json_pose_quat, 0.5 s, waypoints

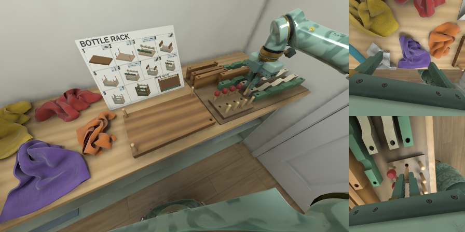R 533 -431 114, 0 0 -100, -98 -21 0, 10. L 449 458 269, 0 0 -100, 0 -100 0, 110. Base. Camera 183 -15 444, 59 -12 -80, -20 -98 0
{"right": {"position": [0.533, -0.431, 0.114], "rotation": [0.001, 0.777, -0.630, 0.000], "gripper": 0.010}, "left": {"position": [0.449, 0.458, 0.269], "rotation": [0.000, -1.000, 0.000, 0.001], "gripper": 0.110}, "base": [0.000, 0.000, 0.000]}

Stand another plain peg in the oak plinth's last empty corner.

{"right": {"position": [0.490, -0.336, 0.161], "gripper": 0.000}}
